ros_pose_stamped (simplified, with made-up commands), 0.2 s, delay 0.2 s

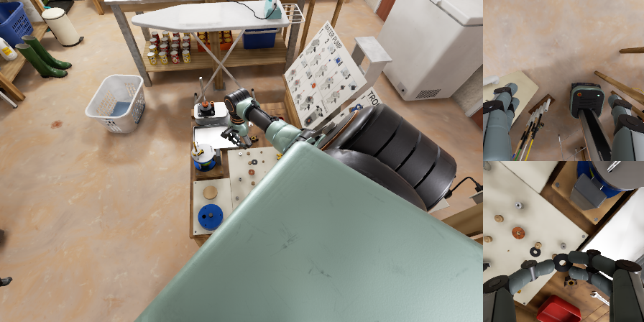R 477 -487 923, 0 -1 -100, 100 -4 0, 17, tips 0 -20 129, 12 14 131, -12 14 131. L 551 336 1086, 0 0 -100, 0 -100 0, 126, tips 0 75 145, 12 -74 147, -12 -74 147. Base. Head -50 57. Camera 98 -55 1674, 35 -42 -84, -76 -64 0
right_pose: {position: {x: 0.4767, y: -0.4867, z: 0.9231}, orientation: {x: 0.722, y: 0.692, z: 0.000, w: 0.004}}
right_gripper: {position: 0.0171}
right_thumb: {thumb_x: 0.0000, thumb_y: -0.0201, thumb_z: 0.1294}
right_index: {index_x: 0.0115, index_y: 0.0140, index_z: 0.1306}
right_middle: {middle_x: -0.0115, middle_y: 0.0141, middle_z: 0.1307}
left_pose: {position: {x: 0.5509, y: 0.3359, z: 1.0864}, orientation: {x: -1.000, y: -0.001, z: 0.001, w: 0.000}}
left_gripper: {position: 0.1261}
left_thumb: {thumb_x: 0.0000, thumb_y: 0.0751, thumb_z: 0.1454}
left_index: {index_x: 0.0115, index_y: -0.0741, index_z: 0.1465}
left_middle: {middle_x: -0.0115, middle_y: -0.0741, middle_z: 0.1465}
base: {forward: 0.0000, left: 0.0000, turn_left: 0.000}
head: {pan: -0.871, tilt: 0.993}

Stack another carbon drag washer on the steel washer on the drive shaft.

right_pose: {position: {x: 0.5291, y: -0.4118, z: 0.9851}, orientation: {x: 0.702, y: 0.712, z: -0.001, w: 0.000}}
right_gripper: {position: 0.0021}
right_thumb: {thumb_x: 0.0000, thumb_y: -0.0172, thumb_z: 0.1276}
right_index: {index_x: 0.0115, index_y: 0.0109, index_z: 0.1296}
right_middle: {middle_x: -0.0115, middle_y: 0.0124, middle_z: 0.1301}
left_pose: {position: {x: 0.5520, y: 0.3362, z: 1.0858}, orientation: {x: -1.000, y: 0.000, z: 0.001, w: -0.001}}
base: {forward: -0.0001, left: 0.0000, turn_left: 0.000}
